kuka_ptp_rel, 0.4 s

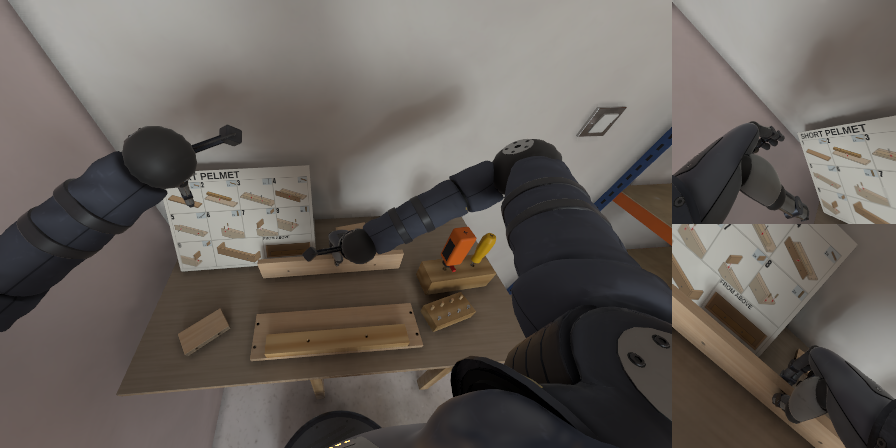R joints 89 47 -126 117 26 -62 111, 506 -205 919, 5 3 -100, 98 -19 4, 8, tips 16 34 124, 20 58 126, 6 57 125, -12 54 122, -28 53 109. L joints 77 22 -64 105 16 -108 73, 621 99 1212, 40 14 -91, -85 -31 -42, 96, tips 15 9 124, 21 -102 125, 4 -102 125, -12 -102 122, -27 -99 105. Torso joints 791. Base. Camera 124 -33 1503, 63 -28 -72, -41 -91 0

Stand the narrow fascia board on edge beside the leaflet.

R: PTP_REL {A1 -0.85, A2 -0.36, A3 0.06, A4 -0.69, A5 -0.64, A6 0.22, A7 0.35}
R: GRIP(0.0)
L: PTP_REL {A1 0.00, A2 -0.01, A3 0.00, A4 -0.05, A5 0.00, A6 0.04, A7 -0.01}
